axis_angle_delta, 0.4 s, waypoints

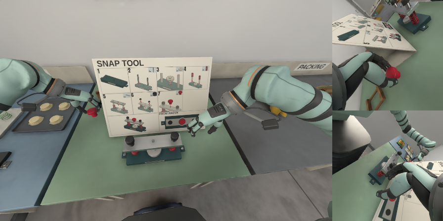R 383 -168 925, 0 0 -100, 1 100 0, 45, tips 13 11 105, 18 68 105, 3 68 105. L 559 230 884, 5 -1 -100, -16 99 -2, 32, tips 13 -16 105, 17 -60 105, 3 -60 105. Base. Camera 221 -13 1243, 64 -13 -76, -15 -99 4

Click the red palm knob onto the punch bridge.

right position: 0.0 0.0 0.0; rotation: -0.88 -0.47 -0.05 0.1; gripper: 4.4; thumb: 0.0 0.0 0.0; index: 0.0 0.0 0.0; middle: 0.0 0.0 0.0
left position: -7.2 -1.8 3.7; rotation: -0.59 -0.74 0.32 1.6; gripper: 1.7; thumb: 0.0 -1.3 -0.3; index: 0.0 0.8 -0.2; middle: 0.0 0.4 -0.1
base: 0.0 0.0 0.0
